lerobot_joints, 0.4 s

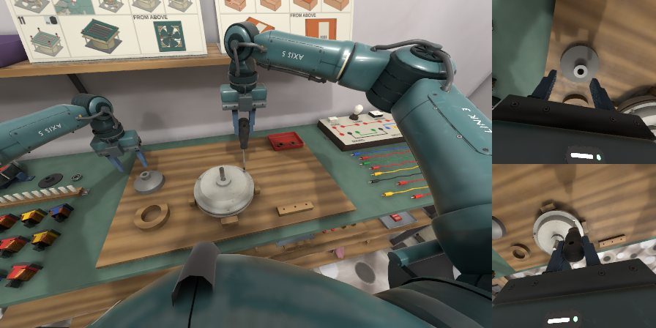R joints 103 24 -91 80 -79 96 -119, 517 -102 252, 0 0 -100, -8 -100 0, 31. L joints 87 37 -92 66 -91 86 -146, 583 274 120, 1 0 -100, 9 -100 0, 64. Torso joints 386. Base. Camera 109 -18 517, 70 -16 -70, -22 -98 0
{"right_j1.pos": 102.5, "right_j2.pos": 24.1, "right_j3.pos": -90.9, "right_j4.pos": 79.6, "right_j5.pos": -79.4, "right_j6.pos": 96.4, "right_j7.pos": -119.4, "right_grip.pos": 28, "left_j1.pos": 87.3, "left_j2.pos": 37.1, "left_j3.pos": -91.6, "left_j4.pos": 65.8, "left_j5.pos": -90.9, "left_j6.pos": 85.8, "left_j7.pos": -146.2, "left_grip.pos": 58, "t1.pos": 386.4, "forward.pos": 0.0, "left.pos": 0.0, "turn_left.pos": 0.0}

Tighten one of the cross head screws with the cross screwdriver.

{"right_j1.pos": 101.0, "right_j2.pos": 24.4, "right_j3.pos": -90.4, "right_j4.pos": 80.4, "right_j5.pos": -80.7, "right_j6.pos": 95.9, "right_j7.pos": -135.6, "right_grip.pos": 20, "left_j1.pos": 87.3, "left_j2.pos": 37.1, "left_j3.pos": -91.6, "left_j4.pos": 65.8, "left_j5.pos": -90.9, "left_j6.pos": 85.8, "left_j7.pos": -146.2, "left_grip.pos": 58, "t1.pos": 386.2, "forward.pos": 0.0, "left.pos": 0.0, "turn_left.pos": 0.0}
